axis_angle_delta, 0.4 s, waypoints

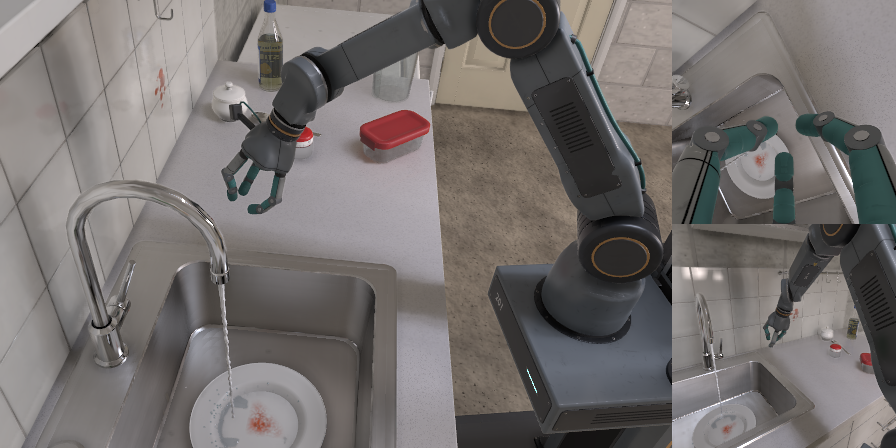R 645 -194 153, 46 -1 -89, -85 -31 -44, 27, tips 0 -15 147, 17 10 146, -25 15 146. Camera 613 648 820, -12 -75 -66, -99 11 6

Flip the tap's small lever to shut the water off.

position: 6.4 10.3 -0.4; rotation: -0.14 -0.49 0.86 18.4; gripper: 1.8; thumb: 0.0 0.8 0.0; index: -0.6 -0.3 0.0; middle: 0.0 0.0 0.0
